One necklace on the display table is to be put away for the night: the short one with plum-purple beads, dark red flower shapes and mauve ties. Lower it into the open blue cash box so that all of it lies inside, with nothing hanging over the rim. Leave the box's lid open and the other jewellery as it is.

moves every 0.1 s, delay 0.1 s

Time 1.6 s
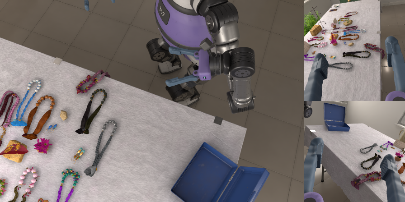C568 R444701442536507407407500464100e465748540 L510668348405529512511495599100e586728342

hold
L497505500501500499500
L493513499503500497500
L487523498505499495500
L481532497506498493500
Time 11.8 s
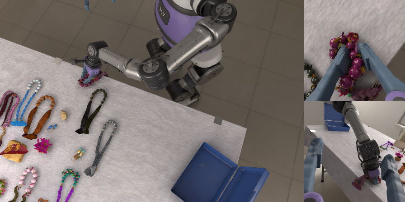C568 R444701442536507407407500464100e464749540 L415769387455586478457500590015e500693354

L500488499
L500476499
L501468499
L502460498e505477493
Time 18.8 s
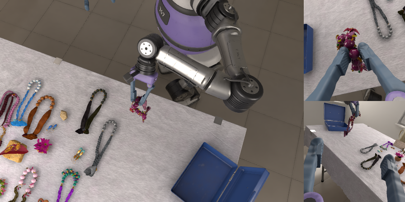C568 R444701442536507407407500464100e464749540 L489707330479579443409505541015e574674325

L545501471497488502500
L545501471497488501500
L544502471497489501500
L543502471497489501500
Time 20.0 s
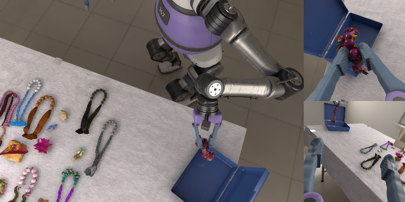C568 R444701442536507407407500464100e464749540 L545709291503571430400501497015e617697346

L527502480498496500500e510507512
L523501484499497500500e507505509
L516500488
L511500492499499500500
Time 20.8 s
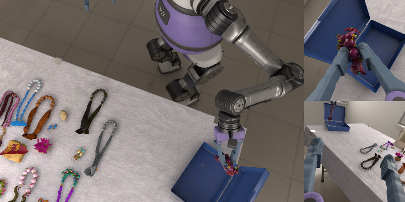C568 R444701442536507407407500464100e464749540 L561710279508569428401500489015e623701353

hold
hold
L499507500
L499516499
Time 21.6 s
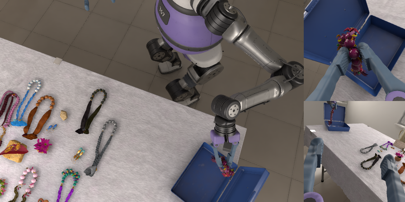C568 R444701442536507407407500464100e464749540 L560724278508570429401500489015e624702354

L489540488504501501500e493497491
L488538487503501500500e490497488
L488536486503501500500e487498486
L488533486503501501500
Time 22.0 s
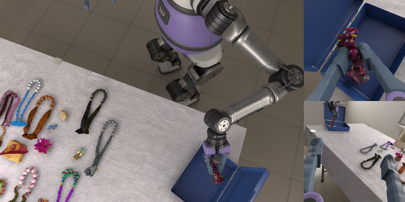C568 R444701442536507407407500464100e464749540 L555741272507573432400501490015e619701349

L488529487503501501500
L489527488502501500500e484483482
L489524488502501500500e484478482
L489520488e482482483
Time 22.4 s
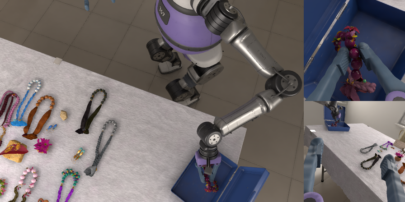C568 R444701442536507407407500464100e464748540 L550753266506576435400500491015e614697343

L490515488501500501500e482485485
L490512489501500501500e483486487
L491507491501501500500e484491489
L493504492e489494493
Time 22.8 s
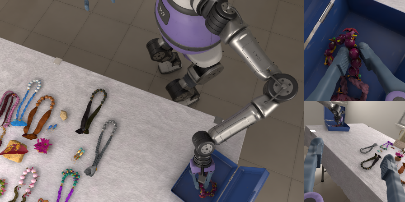C568 R444701442536507407407500464100e464749540 L545761261505577437400500492015e606689336

L496501495
L499500499
hold
hold
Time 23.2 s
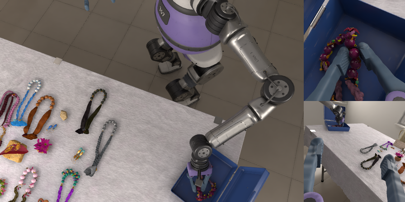C568 R444701442536507407407500464100e464748540 L543762259505577437400500492015e602688335

L500504500
L500508500500500500527
L500508500
L500506500
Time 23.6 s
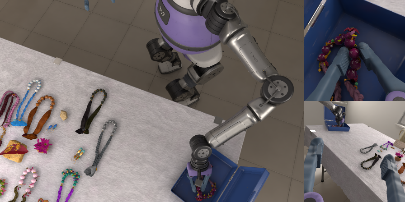C568 R444701442536507407407500464100e464749540 L543764259505577437400500492025e601688334

Le497496497
L500498500
L500491501
L500483501
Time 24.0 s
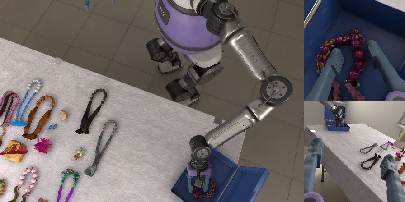C568 R444701442536507407407500464100e464749540 L543764259505577437400500492042e601687334

L500473502
L499464503
L499458507
L499455511500500500540
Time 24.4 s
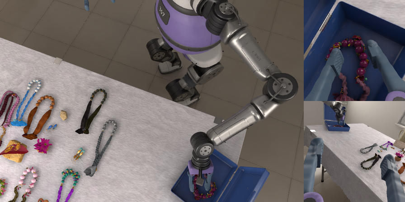C568 R444701442536507407407500464100e464749540 L543751260505577437400500493042e607687337

L499454514500500500540
L499456517500499500540
L499462520500499500540e506505505
L498470520500500500529
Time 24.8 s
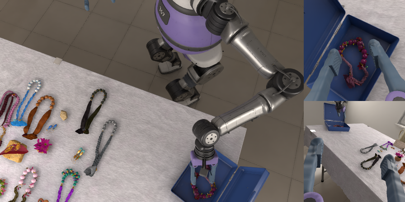C568 R444701442536507407407500464100e464749540 L543731267505577437400500492074e611688340

L498479516
L498487511
L499494505
hold
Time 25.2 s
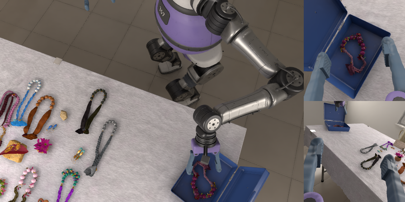C568 R444701442536507407407500464100e464749540 L542722274504577437400500492090e613689341

hold
hold
hold
hold
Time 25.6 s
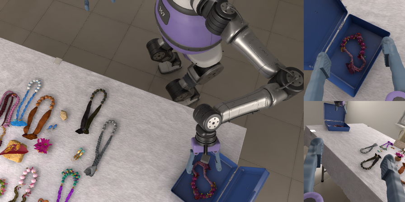C568 R444701442536507407407500464100e464749540 L542722274505577437400500492090e612689341

hold
hold
hold
hold
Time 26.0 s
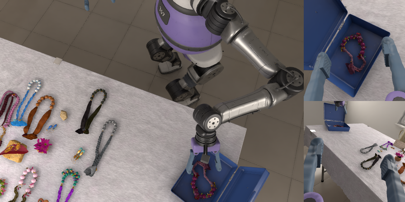C568 R444701442536507407407500464100e464749540 L542722274505577437400500492090e612689341

done
